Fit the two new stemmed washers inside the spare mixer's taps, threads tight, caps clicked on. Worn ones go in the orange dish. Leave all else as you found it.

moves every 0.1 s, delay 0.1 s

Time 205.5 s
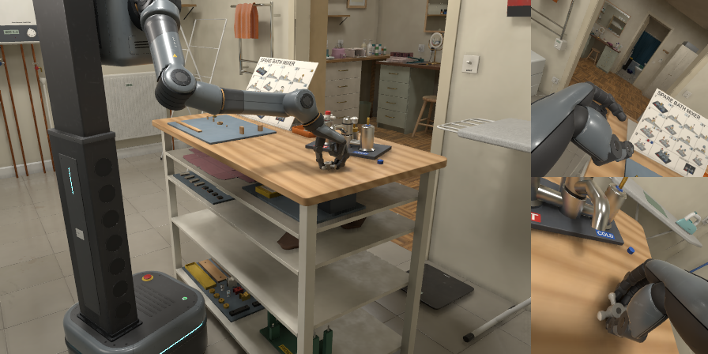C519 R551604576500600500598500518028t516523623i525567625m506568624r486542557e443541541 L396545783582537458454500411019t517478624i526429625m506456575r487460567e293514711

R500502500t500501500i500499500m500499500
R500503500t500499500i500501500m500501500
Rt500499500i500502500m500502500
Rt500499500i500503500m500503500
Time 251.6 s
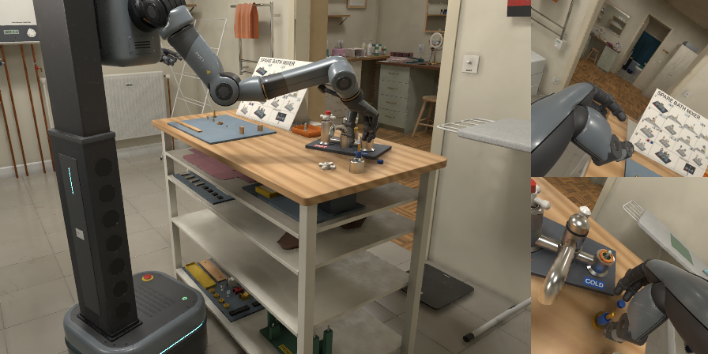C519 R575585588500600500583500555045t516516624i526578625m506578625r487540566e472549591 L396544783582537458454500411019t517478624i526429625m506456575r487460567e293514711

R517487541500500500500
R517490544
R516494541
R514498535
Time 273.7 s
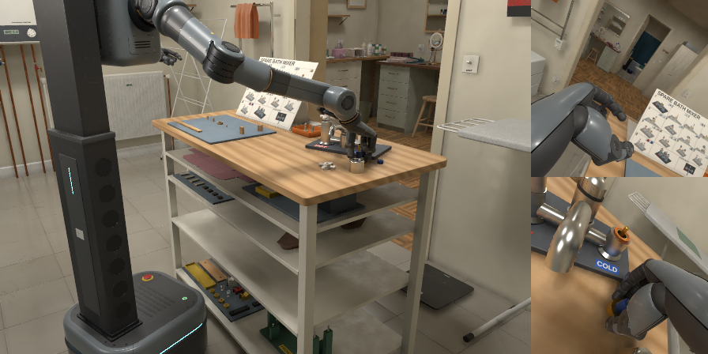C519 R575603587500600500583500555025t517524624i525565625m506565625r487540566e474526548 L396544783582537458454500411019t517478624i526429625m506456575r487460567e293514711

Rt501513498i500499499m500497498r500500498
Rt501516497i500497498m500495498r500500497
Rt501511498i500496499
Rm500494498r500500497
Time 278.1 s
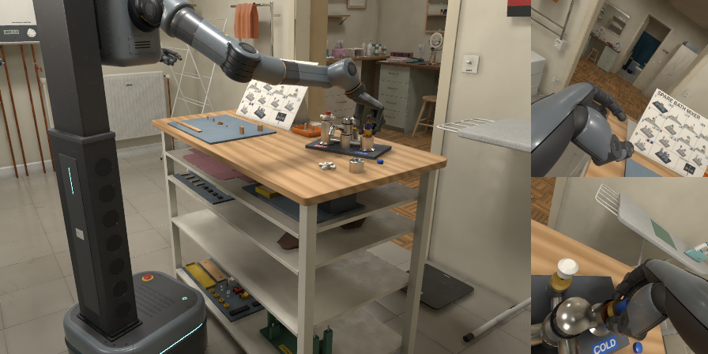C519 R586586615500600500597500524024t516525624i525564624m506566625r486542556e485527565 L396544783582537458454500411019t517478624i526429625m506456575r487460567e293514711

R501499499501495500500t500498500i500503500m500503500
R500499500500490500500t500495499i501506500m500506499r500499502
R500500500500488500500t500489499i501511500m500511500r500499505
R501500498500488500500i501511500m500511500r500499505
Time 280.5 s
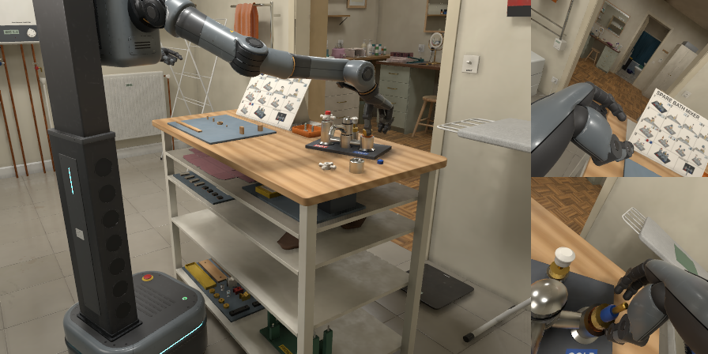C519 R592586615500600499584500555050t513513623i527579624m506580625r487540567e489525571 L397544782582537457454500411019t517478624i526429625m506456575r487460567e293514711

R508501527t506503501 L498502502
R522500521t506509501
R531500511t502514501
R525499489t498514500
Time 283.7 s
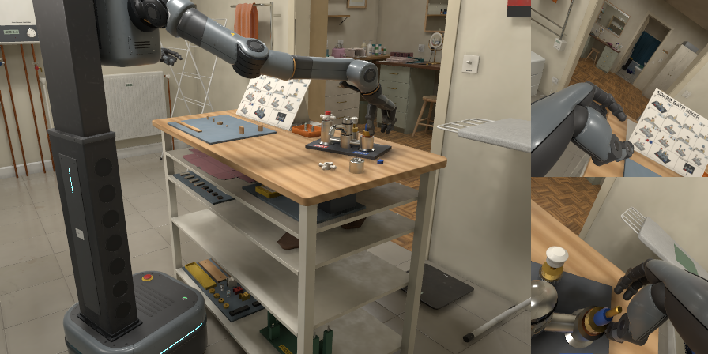C519 R593587614501600499584500555048t514515623i527579624m506580625r487540567e488528574 L397544782582537458454500411019t517478624i526429625m506456575r487460567e293515711

R495501526t504498500
R507500526t505503501 L498501501
R521500521t505509501
R530500513t502514501 L501501501
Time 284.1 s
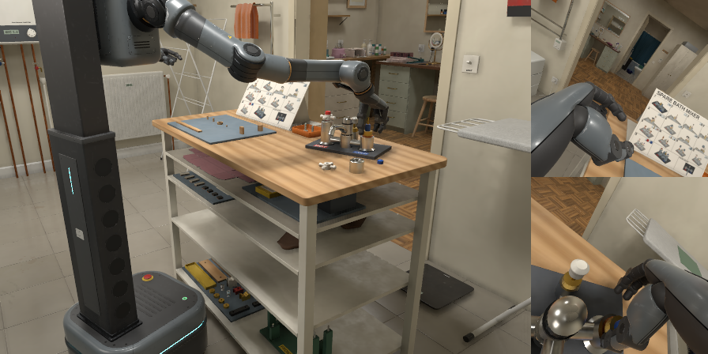C519 R591587622500600499584501555061t517502623i527579624m506580625r487540567e489529577 L396544783582537457454500411019t517478624i526429625m506456575r487460567e293515711

R526500491t498515500
R513500470t498506500 L503499500
R496499470t498500500 L502498498
R482498483t498497500 L500498497
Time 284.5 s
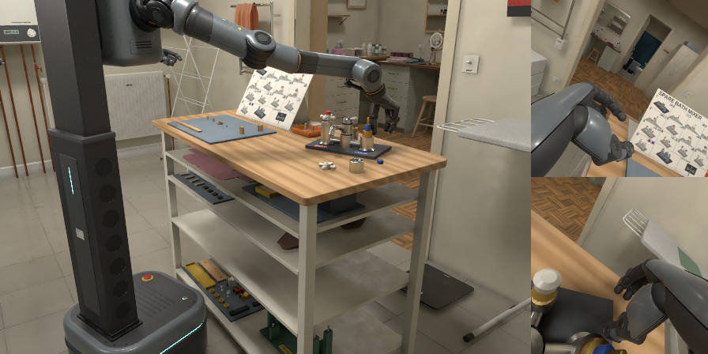C519 R601588618500600499584500555047t518516624i527579624m506580625r487540567e494522587 L397545784582537458454500411019t517478624i526429625m506456575r487460567e293515711

R476499495
R478500506 L499500501
R483501518t502496500 L498501502
R493501524t504498500
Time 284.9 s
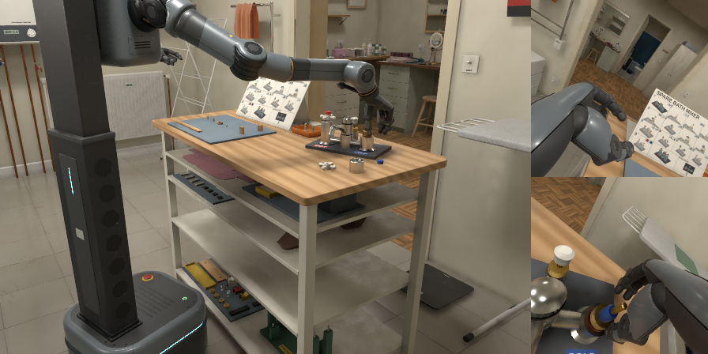C519 R593587615501600499584500555049t514514624i527579624m506580625r487540567e488528574 L397544783582537457454500411019t517478624i526429625m506456575r487460567e293515711

R504500527t506502500
R518500522t506508500 L499501501
R529500515t503513500
R528499496t499514500 L502501501
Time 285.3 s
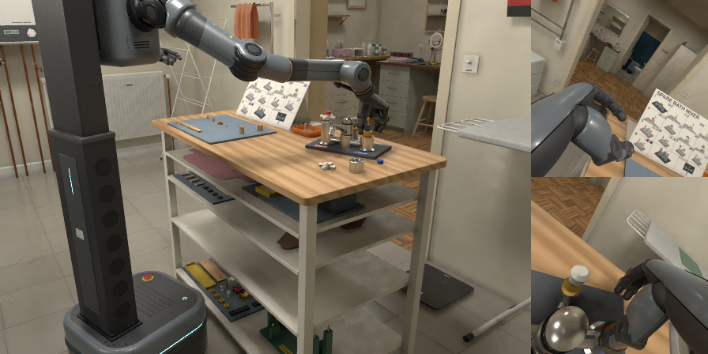C519 R594588625500600500584500555057t522506623i527579624m506580625r487540567e493525588 L395544783583537458454500411019t517478624i526429625m506456575r487460567e292515710

R516499473t497506500 L503500500
R506498468t498500500 L502498498
R501497482t498498500
hold
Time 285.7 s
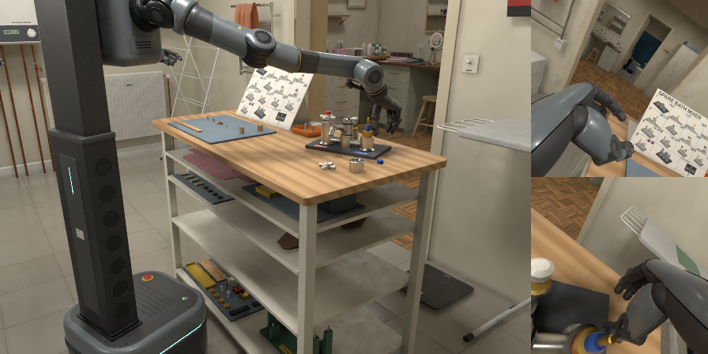C519 R601588617500600500584500555048t518516623i527579624m506580625r487540567e496520591 L397545783582537458454500411019t517478624i526429625m506456575r487460567e293515711

hold
R501501504 L500502502
hold
R497501499
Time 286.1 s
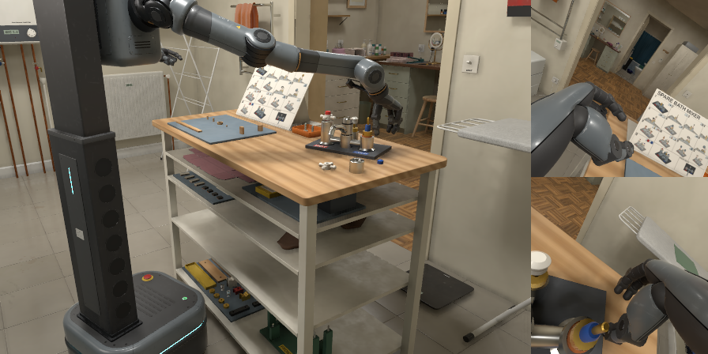C519 R601587616500600500584500555049t517514623i527579624m506580625r487540567e496520591 L397545783582537458454500411019t517478624i526429625m506456575r487460567e293515711

R488501494
R480500489
R476499488
R477499501
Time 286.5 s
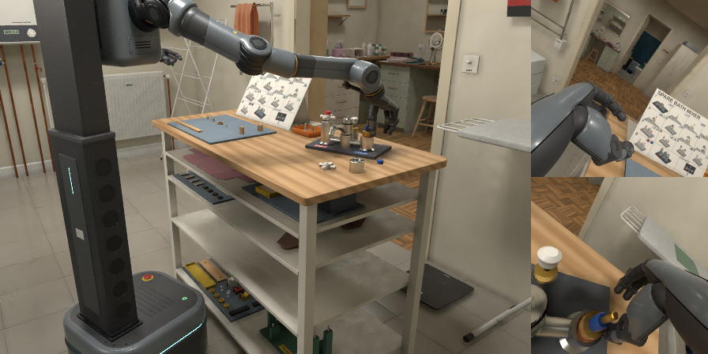C519 R596588614500600499584500555049t517514623i527579624m506580625r487540567e491525580 L397545783582537458454500411019t517478624i526429625m506456575r487460567e293515711

R481500517
R491501522
R502501518
R508500516
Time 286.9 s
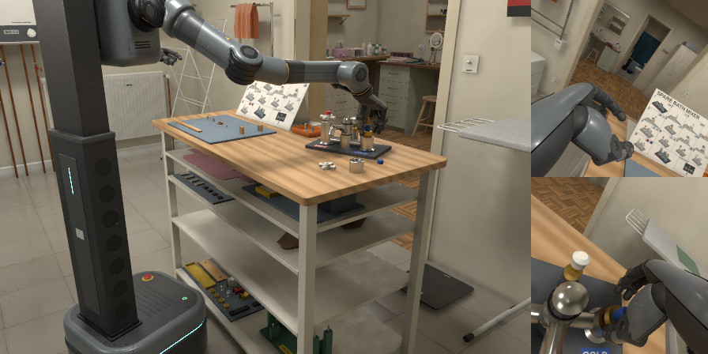C519 R589587618500600499584500555052t516512623i527579624m506580625r487540567e486530572 L396544783582537458454500411019t517478624i526429625m506456575r487460567e293515711

R511500516
R519500513t500508500
R528500508t499510500
R527499494t496511500
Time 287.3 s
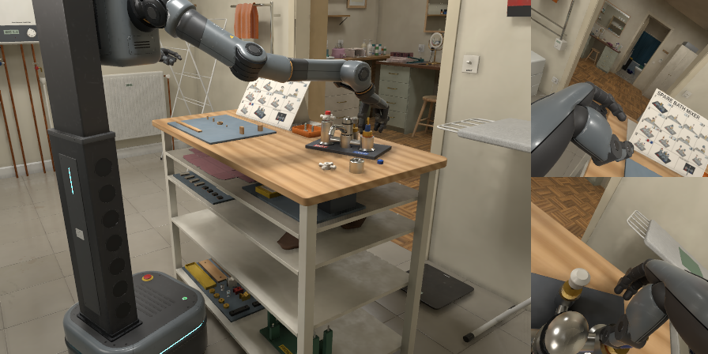C519 R593587624499600500584500555056t520507624i527579624m506580625r487540567e490528582 L396544783583537458454500411019t517478624i526429625m506456575r487460567e293515711

R515500475t498503500
R499499467500496500500t500499500
R482499471500489500500t500497500 L499498498
R472499485501485500500
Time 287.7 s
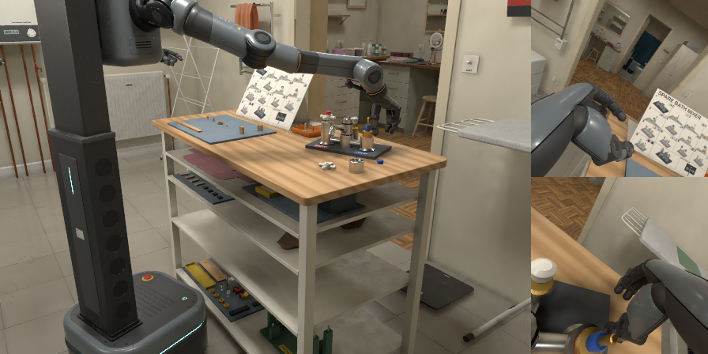C519 R599587616500600500581501558048t517516624i527579624m506580625r487540567e493523583 L397545783582537458454500411019t517478624i526429625m506456575r487460567e293515711

R467498501501483500500 L499500500
R473498509500482500500
R487500506500482501500
R497500502500483501500
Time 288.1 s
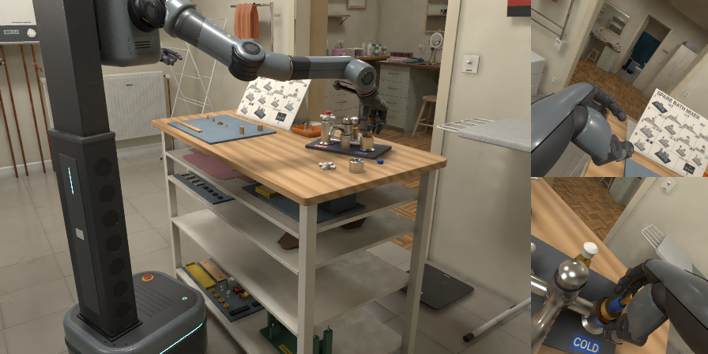C519 R588587614501600499566500575049t517514624i527579624m506580625r487540567e488527572 L397544783582537457454500411019t517478624i526429625m506456575r487460567e293515711

R500500501500483501500
R500500500501486501500
hold
hold
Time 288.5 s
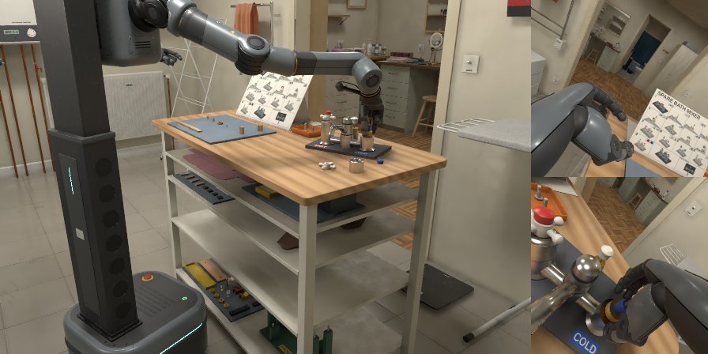C519 R587587615500600500546500589049t517514624i527579624m506580625r487540567e492523579 L397544783582537458454500411019t517478624i526429625m506456575r487460567e293515711

hold
hold
R500501499500501500500t500506500i499495500m500494500
R500501499500502500500t500511500i499489500m500489500
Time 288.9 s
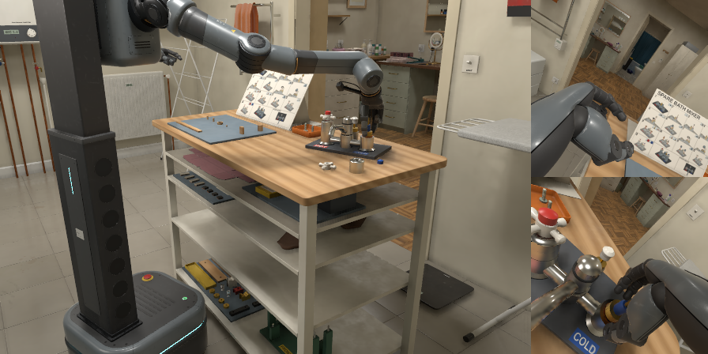C519 R587587615500600500545500589049t517514624i527579624m506580625r487540567e492523579 L396544783582537458454500411019t517478624i526429625m506456575r487460567e293515711

Rt500512500i499489500m500488500
R500499500500501500500t500511500i499489500m500488500
Rt500504500m500493500
R500499501500502500500t501506498i500499500m500499499r500500499
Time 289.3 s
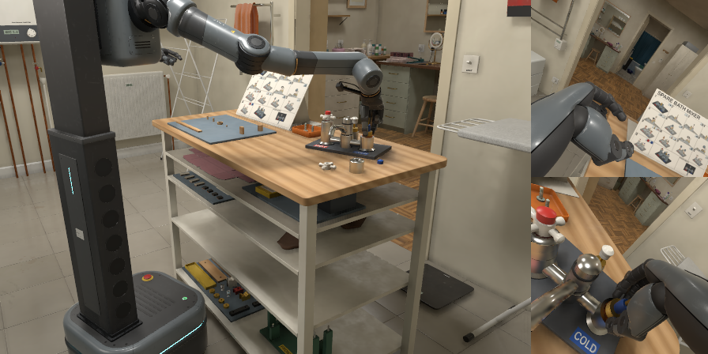C519 R587587615500600500547500588026t516524624i525567624m506567625r487540567e492523578 L396544783582537458454500411019t517478624i526429625m506456575r487460567e293515711

Rt502521493i500494498m500494496r500500497
R500500500500502500500t504534486i499488495m500488493
R500499501500509500500t504534486i499486495m500486493r500500497
R501499501500516499500t504535485i499482494m500482492r500500497
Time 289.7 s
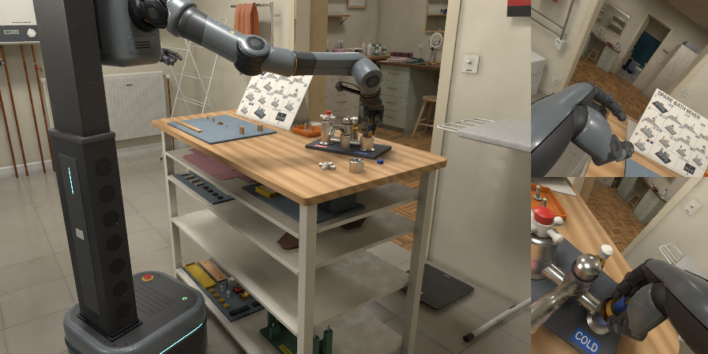C519 R587587614500600500549500587022t517527623i525566624m506566624r487540564e491524577 L397544783582537458454500411019t517478624i526429625m506456575r487460567e293515711

R501499501500518499500r500500497
R502499501499519499500i499484495r500500497
R502499500499520500500t508535485r500500497
R502499500500519500500
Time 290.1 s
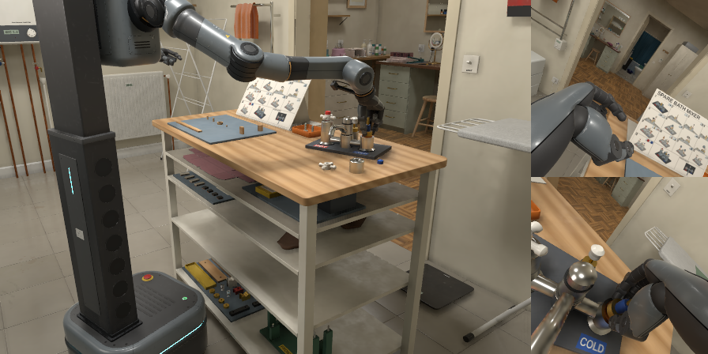C519 R586587615500600500570500572021t514527623i525564624m506566624r487540561e487528570 L396544783582537458454500411019t517478624i526429625m506456575r487460567e293515711

R502499500500519499500m500482493r500501498
R502499500500520499500
R502499500500520499500
R502499500499520499500t509536485r500501499
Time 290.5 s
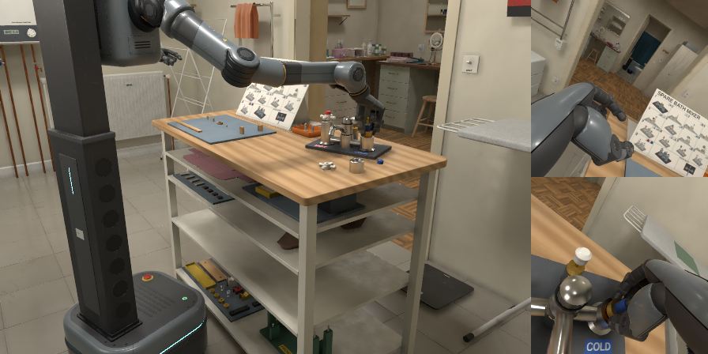C519 R586587615500600500587500549021t514527623i525564624m506565624r487541558e483531568 L396544783582537458454500411019t517478624i526429625m506456575r487460567e293515711

R502499500499520500500
R502499499500519500500
R502499499500515499500
R502499499500510499500
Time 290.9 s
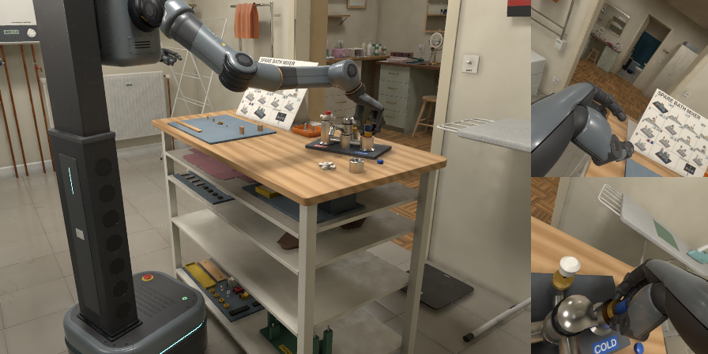C519 R586587615500600500597500523020t512527623i525563624m506566624r487542557e482535570 L396545783583537458454500411019t517478624i526429625m506456575r487460567e293515711

R500500499500500500500t513536484m500482492r500501499
hold
hold
hold
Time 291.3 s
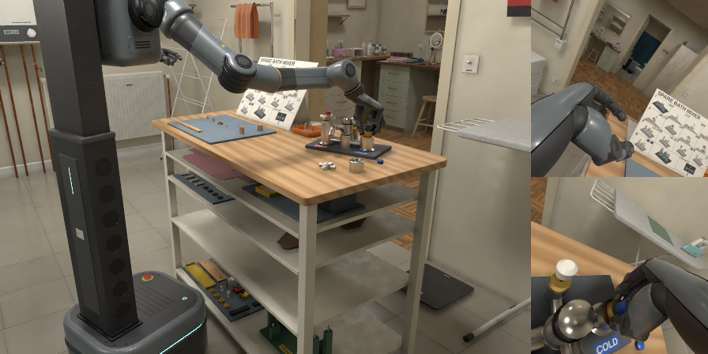C519 R586587615500600500598500520020t513527623i525562624m506566624r486543556e481535570 L396544783582537458454500411019t517478624i526429625m506456575r487460567e293515711

hold
Rt512535486i499487495m500482492
Rt506517495i499494498m500491497
R501499499t499500500i500501500m500499500
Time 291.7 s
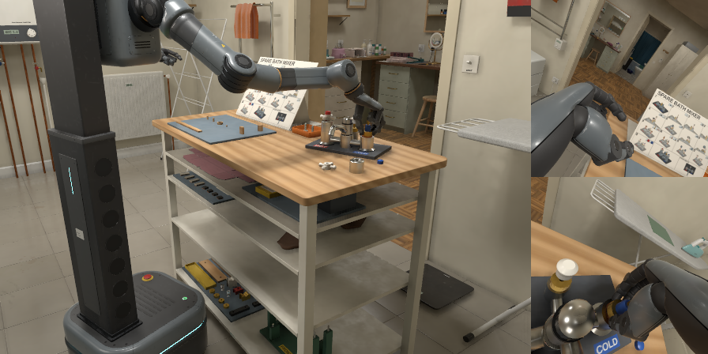C519 R586587615500600500598500520020t514527623i525563624m506566624r486543556e481535570 L396545783582537458454500411019t517478624i526429625m506456575r487460567e293515711

Rt500499500m500501500
Rt500499500i500501500m500501500
Rt500499500i500502500m500502500
R500498500t500498500i500503500m500503500
R500490500t502492500i501510500m500509500r500498504
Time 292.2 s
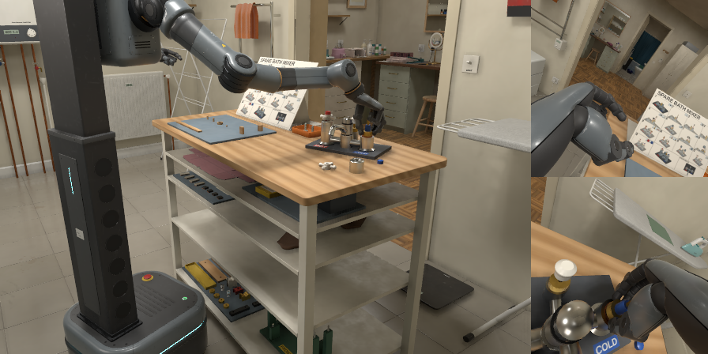C519 R587587615500600500598500519026t513524623i525565624m506568625r486543556e481535571 L396545783582537458454500411019t517478624i526429625m506456575r487460567e293515711

R500481500t503487500i502517500m500514500r500497506
R499472500t503485500i502518500m500517500r500498507
R499466501t502488500i501513500r500499506 L499500500
R500463499r500500504
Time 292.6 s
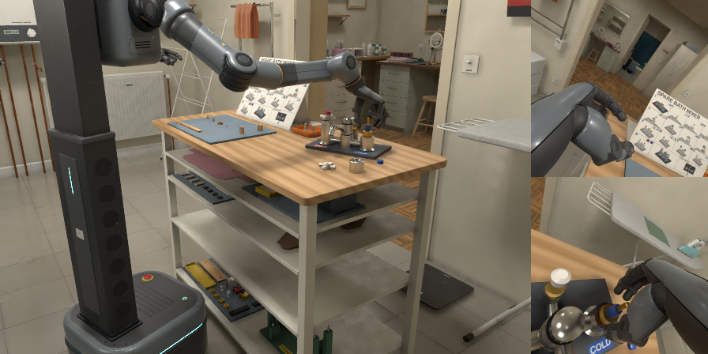C519 R587579615500600500598500518053t516512623i527581624m506582625r487540562e482534569 L397544783582537457454500411019t517478624i526429625m506456575r487460567e293515711

R498467495500499500500r500500503
R493484480500495501500
R488504465500491501500
R486515455500490500500
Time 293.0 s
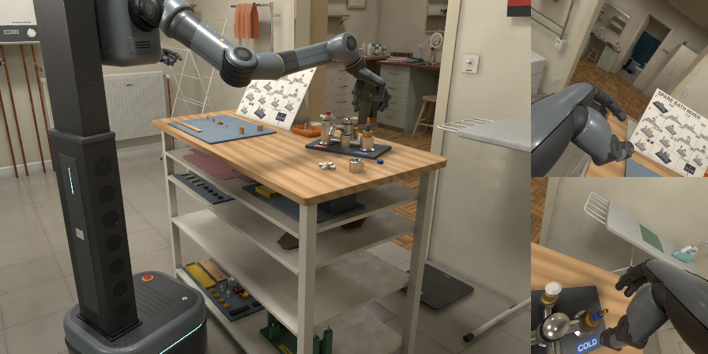C519 R584568609500600500597500524066t517505623i527588624m506588625r487540566e480530560 L396545784582537458454500411019t517478624i526429625m506456575r487460567e293515711

R485520454501490501500
R485521456501489501500
R485521458500489500500
R485521458500490500500
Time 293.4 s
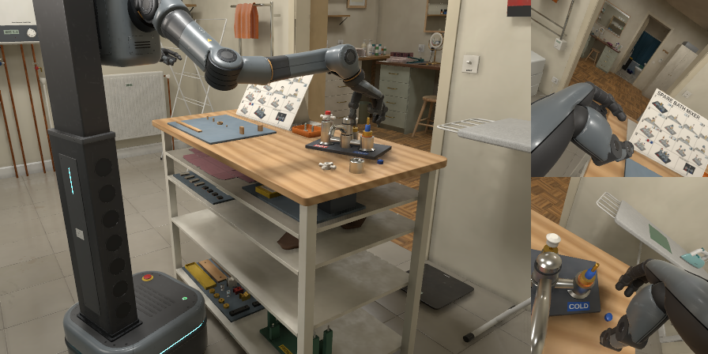C519 R579575592500600500593500537066t517505623i527588624m506588625r487540567e472530550 L396544783582537458454500411019t517478624i526429625m506456575r487460567e293515711

R485521458500490501500
R486522462500491501500
R489523469500493501500
R493522481500496500500 L501500500
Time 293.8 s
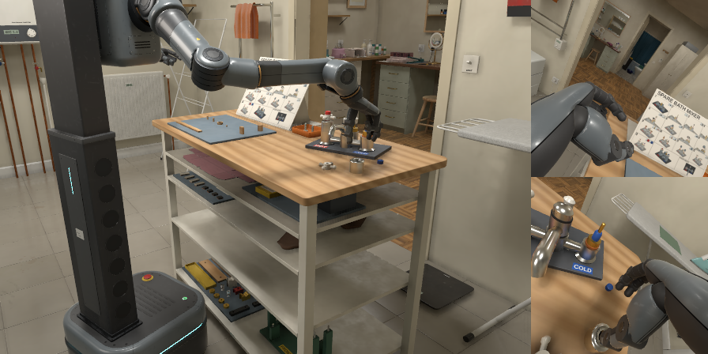C519 R572584574500600500586500551066t517505623i527588624m506588625r487540567e465530543 L396544783582537458454500411019t517478624i526429625m506456575r487460567e293515711

R498518493
R499511499
hold
hold
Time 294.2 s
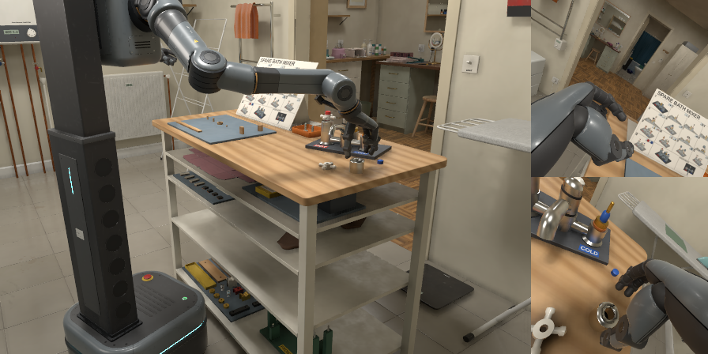C519 R571592569500600500584500554066t517505623i527588624m506588625r487540567e464531543 L397545783582537458454500411019t517478624i526429625m506456575r487460567e293515711

hold
R500509500t500504500i500496500m500497500
R500519500499499501500t500506500i499494500m500495500
R500522500t500506500i499494500m500495500
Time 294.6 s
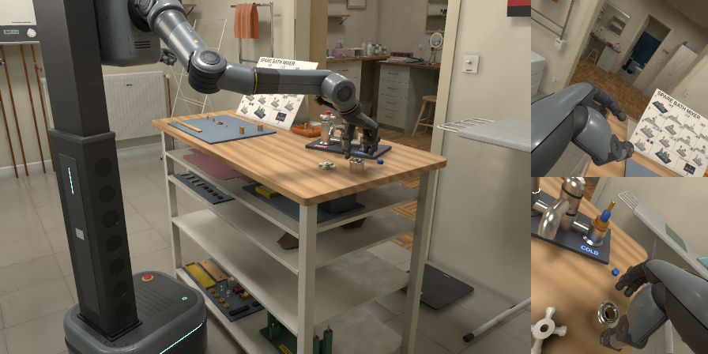C519 R571593569500600500584500554065t517506623i527587624m506588625r487540567e464532544 L396544783582537458454500411019t517478624i526429625m506456575r487460567e293515711

R501519500t500505500i499494500m500495500
R500511500t500505500i499495500m500495500
Rt500504500i500495500m500495500
Rt500504500i500495500m500495500
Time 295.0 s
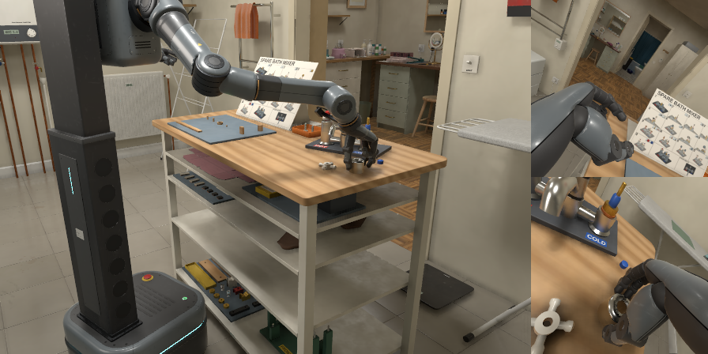C519 R571601569499600500584501555051t517513623i526579624m506581625r487540567e465534547 L397544783582537458454500411019t517478624i526429625m506456575r487460567e293515711

Rt500504500i500496500m500495500
Rt500504500i500496500m500495500
Rt500504500i500496500m500495500
Rt500499500i500499500m500495500
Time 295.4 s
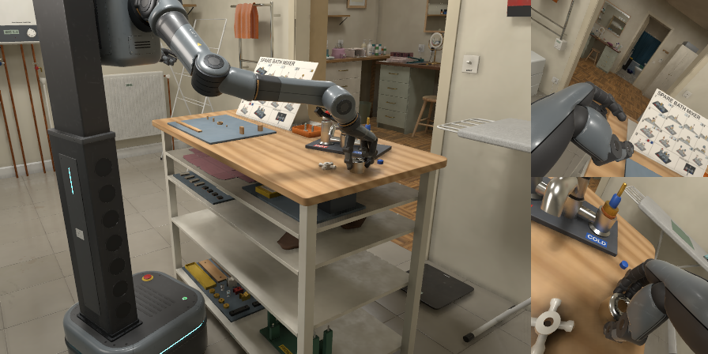C519 R571601569499600499584501555040t517517623i526574624m506574625r487540567e465534547 L396544783582537458454500411019t517478624i526429625m506456575r487460567e293515711

Ri500501500m500495500
Rt500503500i500499500m500499500
Rt501510499i500497500m500499499r500501498
Rt501511499i500496500m500499499r500500497
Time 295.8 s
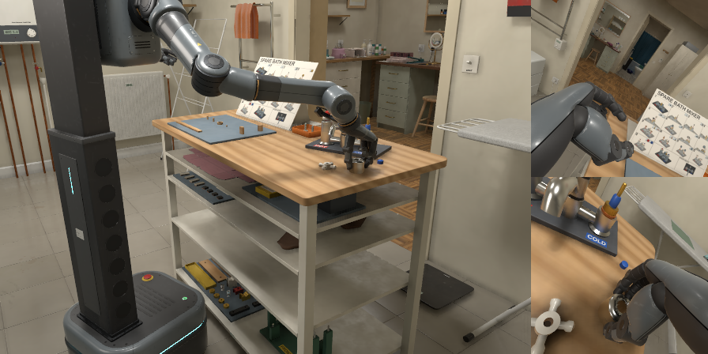C519 R571601569499600499584501555040t517515624i526573624m506571625r487540567e465534547 L396544783582537458454500411019t517478624i526429625m506456575r487460567e293515711

Rt500508499i500497500r500500497
Ri500496499m500496499r500500497
Rt500507499r500500497
R500501500t501509499i500494499m500494499r500500497
